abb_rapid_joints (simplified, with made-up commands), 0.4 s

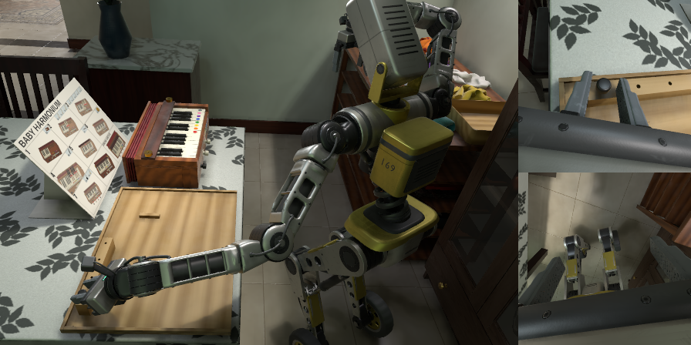R joints 141 39 -110 102 -50 97 -122, 370 -162 334, 0 0 -100, 0 -100 0, 110. L joints 140 133 -91 54 -99 58 -50, 86 853 75, 62 54 -57, 65 -76 0, 32. Torso joints 329. Base. Camera -540 835 824, 65 -46 -60, -54 -84 6
T_ROB_R: MoveAbsJ [141.4,39.3,-110.3,102.3,-49.6,96.5,-121.8], v10, fine, tool0;
T_ROB_R: g_MoveTo 110.0;
T_ROB_L: MoveAbsJ [139.8,132.6,-91.2,54.0,-99.2,57.8,-50.1], v10, fine, tool0;
T_ROB_L: g_MoveTo 32.2;
Set_torso [328.5];
Set_base [0.0,0.0,0.0];

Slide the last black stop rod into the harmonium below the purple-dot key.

T_ROB_R: MoveAbsJ [141.3,39.3,-110.3,102.3,-49.7,96.5,-121.8], v10, fine, tool0;
T_ROB_L: MoveAbsJ [142.6,132.4,-91.2,52.3,-100.9,58.1,-51.9], v30, fine, tool0;
T_ROB_L: g_MoveTo 0.2;
